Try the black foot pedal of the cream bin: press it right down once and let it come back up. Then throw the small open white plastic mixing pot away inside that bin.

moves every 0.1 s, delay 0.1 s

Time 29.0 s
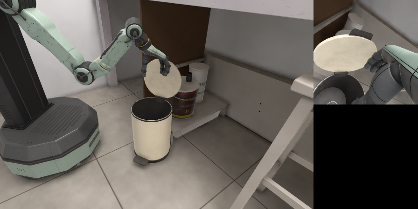C534 R497600475495600502587503550090t520502649i527611650m505611650r484611646e413599463

R503461522507491486500
R505468531507491486500
R507478540507490486500
R508491543507490487500
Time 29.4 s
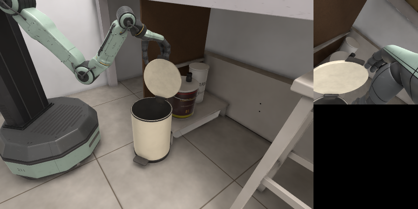C534 R499583485516598513578479559090t520502649i527611650m505611650r484611646e414598463

R508504541506491489500
R507517532505493492500
R505528521503496495500
R501532509502498497500
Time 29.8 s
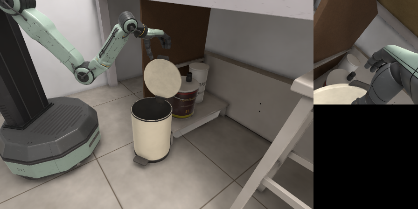C534 R503583503529593524565463567090t520502649i527611650m505611650r484611646e409602468

R499531500
R495522490
R491511481
R487503475
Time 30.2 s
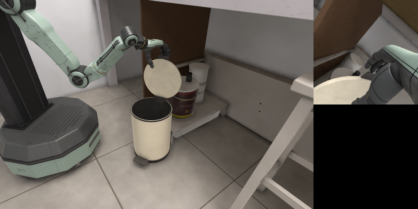C534 R502596503531592526562460567090t520502649i527611650m505611650r484611646e401607469

R485499472
R485499470r499500500
R484499468
R483500464
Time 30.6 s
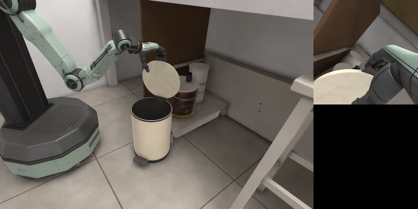C534 R496596491531591526562460567090t520502649i527611650m505611650r484612646e397609464

R481502461
R479501458r500499500
R478495456
R478487457
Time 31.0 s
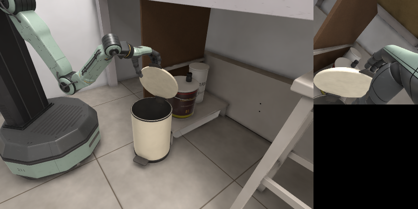C534 R486596471532591526562459567090t520502649i527611650m505611650r483611645e391611455

R480480459
R484478467
R488482476
R493489486
